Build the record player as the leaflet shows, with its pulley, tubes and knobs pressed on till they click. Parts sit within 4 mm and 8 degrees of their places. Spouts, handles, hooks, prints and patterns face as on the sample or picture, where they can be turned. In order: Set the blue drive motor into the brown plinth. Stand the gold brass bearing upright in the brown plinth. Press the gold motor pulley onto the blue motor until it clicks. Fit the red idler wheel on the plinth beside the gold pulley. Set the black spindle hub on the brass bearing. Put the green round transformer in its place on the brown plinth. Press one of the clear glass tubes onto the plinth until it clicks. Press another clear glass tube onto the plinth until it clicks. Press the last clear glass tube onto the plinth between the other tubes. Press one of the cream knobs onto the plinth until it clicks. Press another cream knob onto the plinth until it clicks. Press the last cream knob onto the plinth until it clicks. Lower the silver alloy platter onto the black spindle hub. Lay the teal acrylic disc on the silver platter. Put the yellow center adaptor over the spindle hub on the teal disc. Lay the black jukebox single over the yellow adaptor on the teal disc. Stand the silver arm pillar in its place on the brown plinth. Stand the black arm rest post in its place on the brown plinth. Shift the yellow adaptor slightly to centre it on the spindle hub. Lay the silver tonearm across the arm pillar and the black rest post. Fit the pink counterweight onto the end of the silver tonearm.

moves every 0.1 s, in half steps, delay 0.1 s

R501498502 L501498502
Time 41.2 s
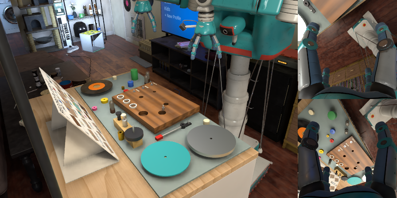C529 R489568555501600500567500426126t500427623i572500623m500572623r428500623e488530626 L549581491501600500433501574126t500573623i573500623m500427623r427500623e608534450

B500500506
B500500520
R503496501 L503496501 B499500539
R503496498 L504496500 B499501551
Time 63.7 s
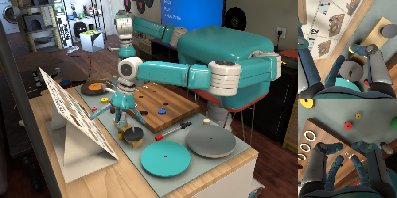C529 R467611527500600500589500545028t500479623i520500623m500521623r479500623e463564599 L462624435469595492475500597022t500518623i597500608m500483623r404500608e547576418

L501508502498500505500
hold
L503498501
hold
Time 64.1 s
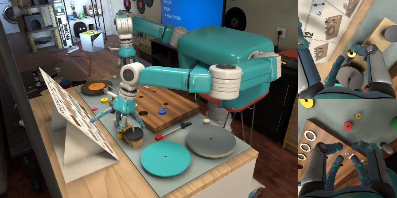C529 R468611527500600500589500545028t500479623i520500623m500521623r479500623e463564599 L461627436466594491476501597023t500518623i597500608m500482623r404500608e548578417

hold
L502500499500502500500
L502504499501504502500
L502506499
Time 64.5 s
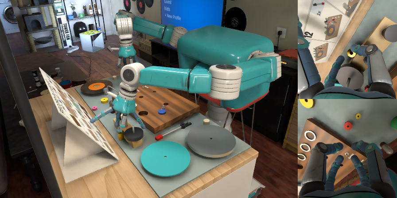C529 R468611527500600500589500545028t500479623i520500623m500521623r479500623e463564599 L461628435466594491477501597023t500518623i597500608m500482623r404500608e548578416

L501508502
L501508502
L501508502
L502506499
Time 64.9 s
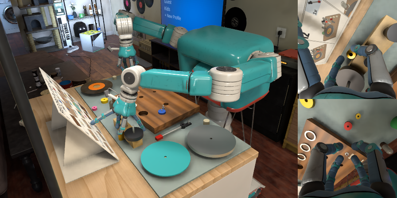C529 R467611527500600500589500545028t500479623i520500623m500521623r479500623e463564599 L461630435465593492478500597023t500518623i597500608m500482623r404500608e548579416

L501506502
L501508502
L503508501
L503506501
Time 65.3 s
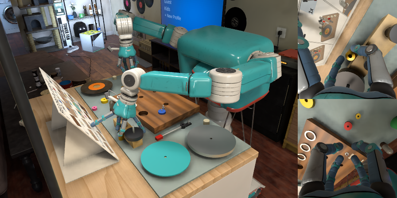C529 R468611527500600500589500545028t500479623i520500623m500521623r479500623e463564599 L461632435465593492478500597023t500518623i597500608m500482623r404500608e548580416

hold
hold
hold
hold
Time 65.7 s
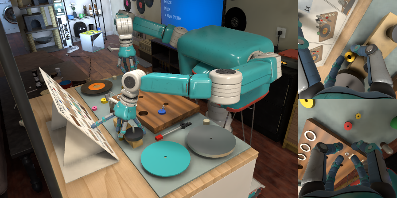C529 R467611527500600500589500545028t500479623i520500623m500521623r479500623e463564599 L461634435465593492478500597023t500518623i597500608m500482623r404500608e548581415

Lt500496500m500504500
L501496502t500497499i499500501m500504499r501500501
Lt500494497i496500503m500509496r504500503
Lt500499500i500500501m500501500r501500500
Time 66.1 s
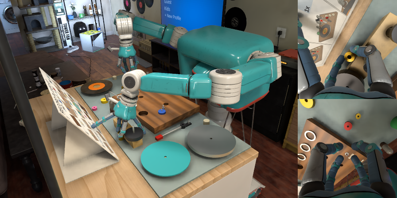C529 R468611527500600500589500545028t500479623i520500623m500521623r479500623e463564599 L461633435465593492478500597017t500515622i596500609m500485623r404500609e548581416

Lt500497499i499500501m500505498r501500501
Lt500494498i496500503m500509496r503500502
Lt500493496i495500504m500511494r505500504
Lt500493496i495500504m500511494r505500504
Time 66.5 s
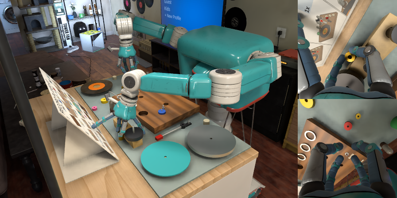C529 R467611527500600500589500545028t500479623i520500623m500521623r479500623e463564599 L461633435465593492478500597013t500513622i593500611m500487622r407500611e548581416

Lt500493497i495500504r505500504
Lt500493497i494500504m500512494r505500504
Li494500504r506500504
Li494500504
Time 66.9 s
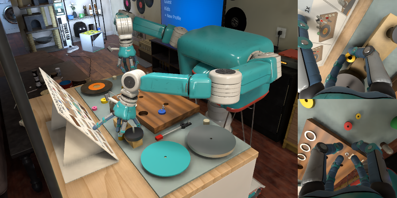C529 R467611527500600500589500545028t500479623i520500623m500521623r479500623e463564599 L461633435465593492478500597010t500512621i588500615m500488621r410500614e548581416

L502494503500498500500i494500503r506500504
L501490506500494500500i494500503r506500504
L499488510498486501500i494500503r506500503
L496488514498476501500t500494497i495500503m500512494r506500503
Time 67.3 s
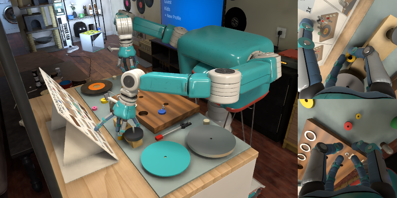C529 R467611527500600500589500545028t500479623i520500623m500521623r479500623e463564599 L461633435466593491476500597009t500511621i580500619m500488621r415500617e548580416

L497490515500470500500m500510495r506500503
L496494514501466502500t500499500m500503499r505500503
L494498510501466502500t500507504i515500491m500490505r487500492
L495498512500468500500i516500490
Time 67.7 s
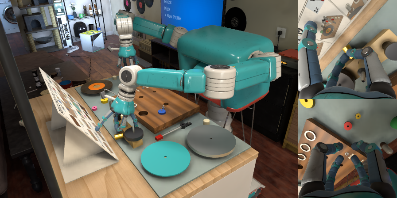C529 R468611527500600500589500545028t500479623i520500623m500521623r479500623e463564599 L460632438468593483453500588000t500507620i576500622m500496618r422500621e544579421

L498496508500478500500i514500491m500492504r486500490
Li509500493r491500493
Li506500495
hold
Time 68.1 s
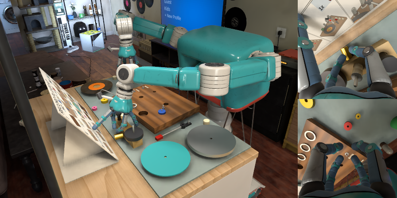C529 R468611527500600500589500545028t500479623i520500623m500521623r479500623e463564599 L459631439470593479442500581013t500513623i593500611m500487623r406500611e542578424

L501488502
L503478501i502500498
L503458501500506496500
L501442502501516490500i502500498
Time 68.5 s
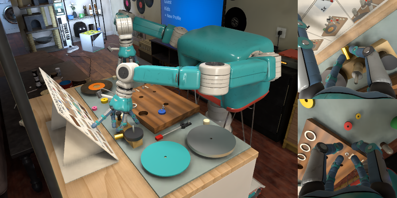C529 R467611527500600500589500545028t500479623i520500623m500521623r479500623e463564599 L459630439470593479442500581014t500514623i595500610m500487623r403500608e542578424

L501440502501524486500
L500450500502526483500
L500468500502518487500
L500486500
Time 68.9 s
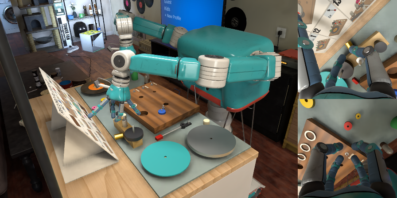C529 R468611527500600500589500545028t500479623i520500623m500521623r479500623e463564599 L459618439478596485457504590014t500514623i594500610m500487623r403500608e540572429

L502494499499502498500
hold
hold
hold
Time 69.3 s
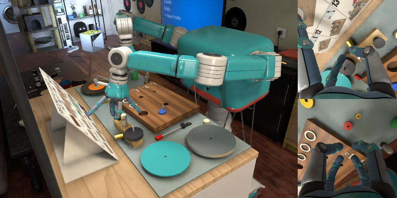C529 R468611527500600500589500545028t500479623i520500623m500521623r479500623e463564599 L459617439479597485459505591014t500514623i594500610m500487623r403500608e540572429

Lt500505502i501500499m500495502r502500502
Lt500521505i495500504m500479505r508500506
Lt500536505i486500509m500459504r515500510
Lt500546499i485500509m500454500r519500511
Lt500534497i485500508r516500509
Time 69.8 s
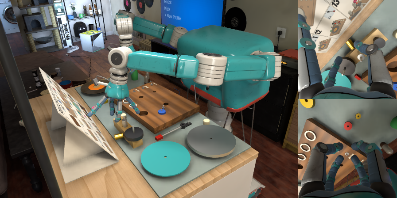C529 R468611527500600500589500545028t500479623i520500623m500521623r479500623e463564599 L459617439479597485459505591053t500534628i588500616m500468628r411500614e540572429

Lt500522495i492500503m500476494
Lt500511497i497500500
Lt500507497i502500498
Lt500501499i502500497m500499499r503500500
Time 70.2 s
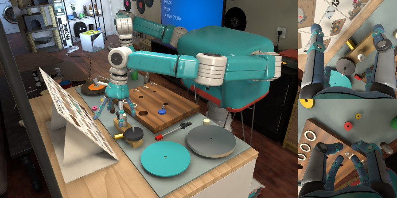C529 R468611527500600500589500545028t500479623i520500623m500521623r479500623e463564599 L459617439479597485459505591126t500571624i569500626m500430624r427500623e540572429

Lt500490499i494500497m500510500r511500500
L501496502500504500500t500487500i491500497m500512500r512500500
L500496500499508498500t500489500m500511500r511500500
L499498498498512497500t500492500i491500499m500511500r511500500
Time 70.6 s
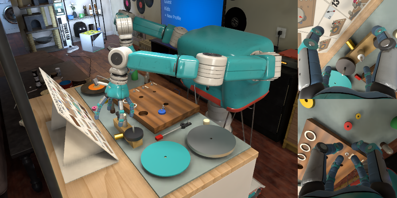C529 R468611527500600500589500545028t500479623i520500623m500521623r479500623e463564599 L459617439479597485460505591113t500563623i563500624m500437624r437500624e540572429

L498498497498516497500t500494500i489500500m500511500r511500500
L496496498497518495500t500495500i488500500m500511500r511500500
L496496498496522493500t500495500i488500500m500511500r511500500
L496498498496526493500t500493500i488500500m500512500r511500500
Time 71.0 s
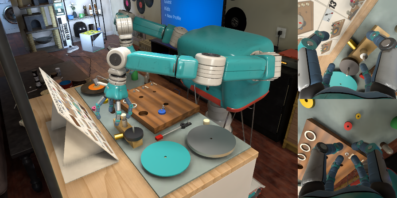C529 R468611527500600500589500545028t500479623i520500623m500521623r479500623e463564599 L458617438481597486473508596089t500554624i550500623m500452623r451500623e538573431

L496498493496528493500t500492500i488500500m500512500r512500500
L496498493497528490500t500492500i488500500m500512500r512500500
L494496494497530490500t500492500i488500500m500512500r512500500
L494496494496530493500t500489500i495500500m500506500r506500500
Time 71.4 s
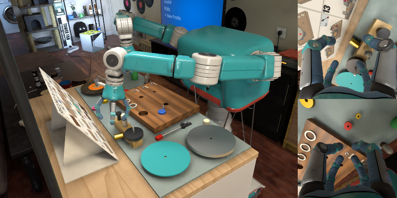C529 R468611527500600500589500545028t500479623i520500623m500521623r479500623e463564599 L457617437484598487491511599068t500545624i537500623m500464624r463500624e537573434

L494498494496528493500t500488500i494500500m500505500r506500500
L495500496495528491500t500488500
L495504496496526493500t500497499i492500498m500507498r508500498
L497510495497522495500t500500499i499500500m500501500r502500500
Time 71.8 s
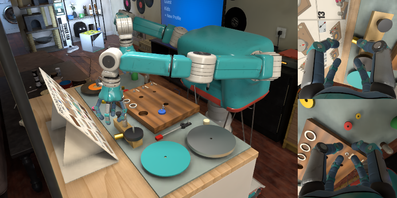C529 R468611527500600500589500545028t500479623i520500623m500521623r479500623e463564599 L455617436488599488514514598047t500532624i529500623m500471624r471500624e534574440

L498514497497518495500t500497500i500500501
L498516497497516495500i501500500
L499520498498512497500t500497500m500499500r499500500
L499522498499506498500
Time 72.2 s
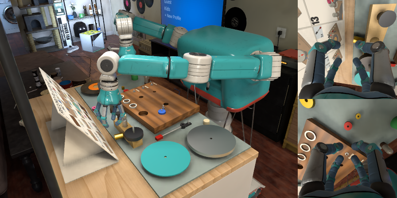C529 R467611527500600500589500545028t500479623i520500623m500521623r479500623e463564599 L455621435490599488529515595042t500528623i527500623m500473623r473500623e532577444

L500520500i501500500
L501518502500502500500
L503516501
L503514501
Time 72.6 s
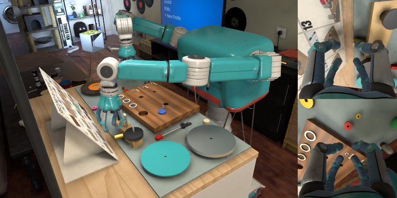C529 R468611527500600500589500545028t500479623i520500623m500521623r479500623e463564599 L454626435491599488533514593042t500528623i528500623m500473623r473500623e532580443

L501510502
L500504500
L503500501
L503498501
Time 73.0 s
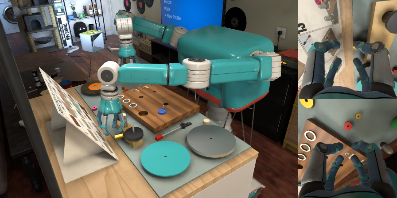C529 R467611527500600500589500545028t500479623i520500623m500521623r479500623e463564599 L454629435491599488533514593042t500528623i528500623m500473623r473500623e532581442

hold
hold
hold
L503500501
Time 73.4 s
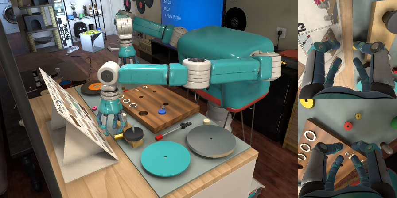C529 R467611527500600500589500545028t500479623i520500623m500521623r479500623e463564599 L454629435491599488532514593042t500528623i528500623m500473623r473500623e532581442

L503504501
L503508501
L501508502
L500508500
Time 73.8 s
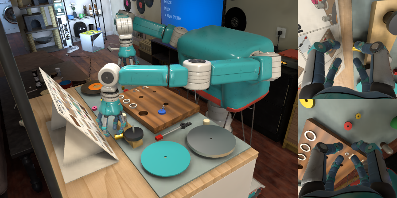C529 R467611527500600500589500545028t500479623i520500623m500521623r479500623e463564599 L455631435491599488532514593042t500528623i528500623m500473623r473500623e532581441

L500508500499500498500t500499500i499500500m500502500r502500500
L500508500t500498500i497500500m500504499r504500499
L499508503499500498500t500499500i500500501m500501500r501500500
L499508503497500499500t500498499i497500499m500503499r503500499
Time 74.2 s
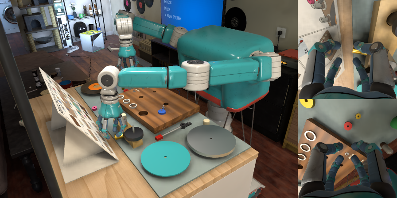C529 R467611527500600500589500545028t500479623i520500623m500521623r479500623e463564599 L454633434492599488533514593038t500526623i526500623m500475623r475500623e531583443

L501508502495502498500t500494498i492500497m500508497r509500497
L501506502496500498500t500499500i499500500m500500501r499500500
L502506503499496498500t500501501m500497501r497500501
L501504506501496502500
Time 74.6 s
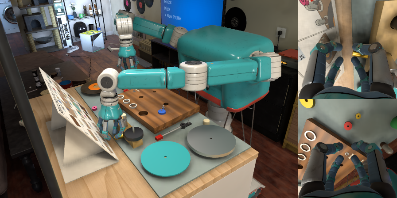C529 R468611527500600500589500545028t500479623i520500623m500521623r479500623e463564599 L454635435493599485533516593032t500523622i523500622m500478622r478500622e530584446

L500504504502496503500
L501502502504496502500
L500502504r498500501
L501498502497502499500
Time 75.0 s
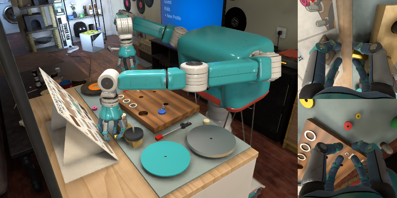C529 R468611527500600500589500545028t500479623i520500623m500521623r479500623e463564599 L454636435492599487530515594037t500525623i525500623m500474623r476500622e531585444

hold
Lr498500501
hold
hold
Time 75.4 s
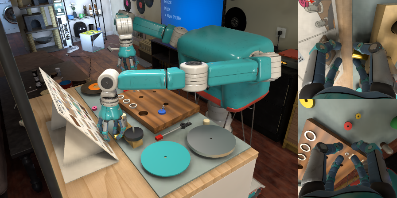C529 R468611527500600500589500545028t500479623i520500623m500521623r479500623e463564599 L454636435493599485531516594037t500525623i525500623m500474623r474500623e530585445

Lr501500500
hold
L502496499t500498500i498500500m500502500r504500499
L500496500502498499500t500495498i492500497m500508497r509500497
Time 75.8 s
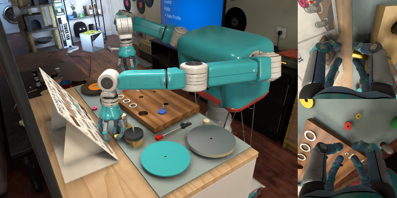C529 R468611527500600500589500545028t500479623i520500623m500521623r479500623e463564599 L454636435493599485531516594037t500524623i525500623m500475623r475500623e530585445

L500498500t500499499i498500499m500502499r503500499
L499498503502498499500t500501501i501500501m500499501r499500501
L501498502r497500501
L501500502t500501501r497500501
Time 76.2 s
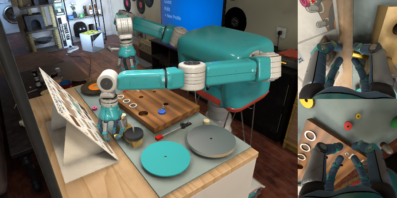C529 R467611527500600500589500545028t500479623i520500623m500521623r479500623e463564599 L454636435494599487530515594034t500524623i523500623m500476623r477500623e529586448

L502502499
Lr499500500
Lr501500500
Lt500496500i496500500m500504500r504500500
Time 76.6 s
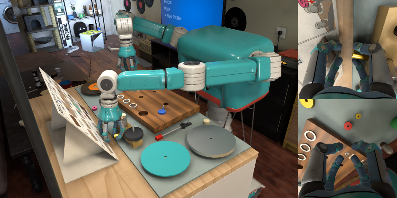C529 R468611527500600500589500545028t500479623i520500623m500521623r479500623e463564599 L454637435494599486530515594035t500524623i524500623m500476623r476500623e529586448

Lt500494500i495500500m500505500r505500500
Li495500500m500506500r505500500
L504496502t500496498i494500497m500506497r507500497
Lt500492495i488500494m500512494r514500493
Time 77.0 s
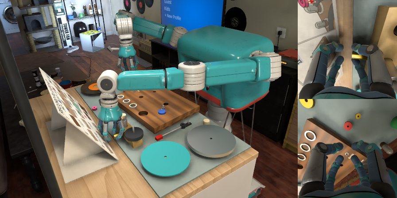C529 R468611527500600500589500545028t500479623i520500623m500521623r479500623e463564599 L454637435494599486530515594026t500520624i519500623m500481623r478500624e529586448

Lt500490494i487500493m500513493r517500491
Lt500489494i489500494m500511494r516500492
Lt500488494r517500492
hold
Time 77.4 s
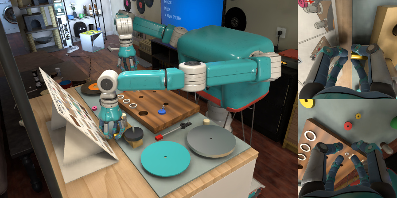C529 R467611527500600500589500545028t500479623i520500623m500521623r479500623e463564599 L454637435494599486529515594013t500519622i507500617m500493617r480500622e530586447

hold
L500494500
L500490500
L501488502
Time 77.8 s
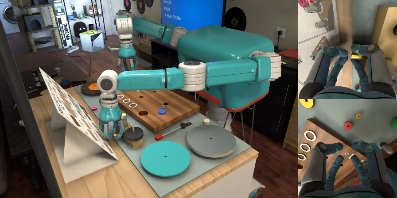C529 R467611527500600500589500545028t500479623i520500623m500521623r479500623e463564599 L454637435494599486529515594013t500519622i507500617m500493617r480500622e529586448

L501486502
L499484503
L499486503
hold
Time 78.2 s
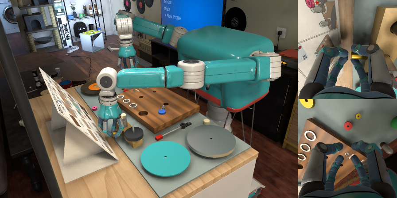C529 R467611527500600500589500545028t500479623i520500623m500521623r479500623e463564599 L453634436494599486530515594013t500519622i507500617m500493617r480500622e529585451

hold
hold
L501496502
hold
hold
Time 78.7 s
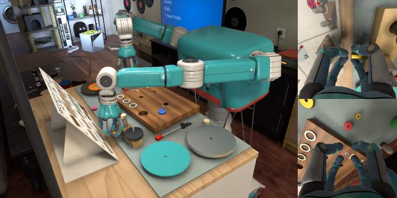C529 R468611527500600500589500545028t500479623i520500623m500521623r479500623e463564599 L453634435494599486529515594013t500519622i507500617m500493617r480500622e529585452

L502492499498500504500
L503486501497500506500
L504478500498498505500
L504470502501494506500
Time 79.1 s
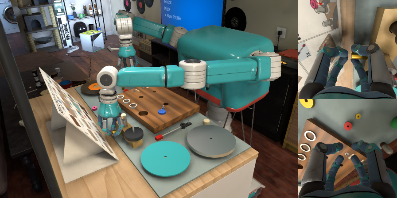C529 R468611527500600500589500545028t500479623i520500623m500521623r479500623e463564599 L453633435491598485529517594013t500519622i507500617m500493617r480500622e531583444

L502460503506488503500
L502452499511482503500
L502446503515476503500
L507444501517474502500
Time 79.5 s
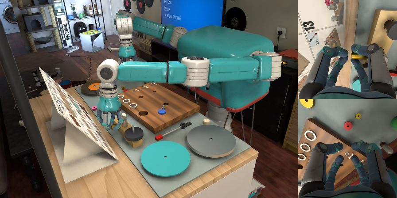C529 R467611527500600500589500545028t500479623i521500623m500521623r479500623e463564599 L453624436489599490518512598013t500519622i507500617m500493617r480500622e531578446

L513448507518474499500
L517456513520474498500
L523466521520474498500
L533478522520474498500
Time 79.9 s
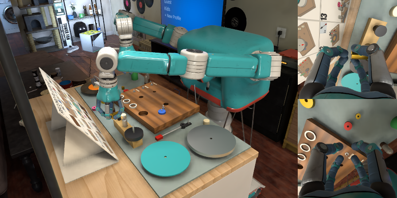C529 R467611527500600500589500545028t500479623i521500623m500521623r479500623e463564599 L455615438491600500501500600013t500519622i507500617m500493617r480500622e531575449

L543490526521474497500
L545496534523474496500
L546500536523474496500
L545500534524474493500
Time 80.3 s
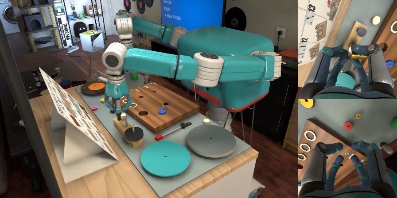C529 R467611527500600500589500545028t500479623i520500623m500521623r479500623e463564599 L463613444491599514481485597013t500519622i507500617m500493617r480500622e539574430

R505496497497500499500 L545500534523474492500
R507496492495500498500 L543500535523474492500
R513496483491500496500 L545502534525472491500
R521496472487498493500 L545502534525472491500
